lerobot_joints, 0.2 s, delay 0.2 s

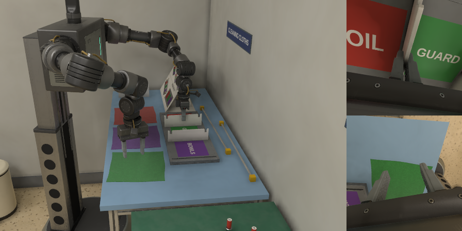R joints 104 56 -125 126 -66 -8 36, 391 -370 974, -1 0 -100, -86 -51 1, 60. L joints 81 25 -110 85 -65 -7 -15, 536 213 866, 1 0 -100, 24 -97 0, 5. Torso joints 834. Base. Camera 680 -1509 1662, -11 91 -41, 99 12 1
{"right_j1.pos": 103.5, "right_j2.pos": 56.2, "right_j3.pos": -125.3, "right_j4.pos": 126.4, "right_j5.pos": -66.3, "right_j6.pos": -7.5, "right_j7.pos": 35.8, "right_grip.pos": 54, "left_j1.pos": 80.6, "left_j2.pos": 24.6, "left_j3.pos": -110.0, "left_j4.pos": 85.2, "left_j5.pos": -65.2, "left_j6.pos": -7.3, "left_j7.pos": -15.5, "left_grip.pos": 5, "t1.pos": 834.5, "forward.pos": 0.0, "left.pos": 0.0, "turn_left.pos": 0.0}

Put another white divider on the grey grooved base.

{"right_j1.pos": 103.5, "right_j2.pos": 56.1, "right_j3.pos": -125.3, "right_j4.pos": 126.4, "right_j5.pos": -66.3, "right_j6.pos": -7.5, "right_j7.pos": 35.8, "right_grip.pos": 54, "left_j1.pos": 79.4, "left_j2.pos": 23.9, "left_j3.pos": -110.4, "left_j4.pos": 82.7, "left_j5.pos": -64.5, "left_j6.pos": -6.2, "left_j7.pos": -17.2, "left_grip.pos": 0, "t1.pos": 834.4, "forward.pos": 0.0, "left.pos": 0.0, "turn_left.pos": 0.0}
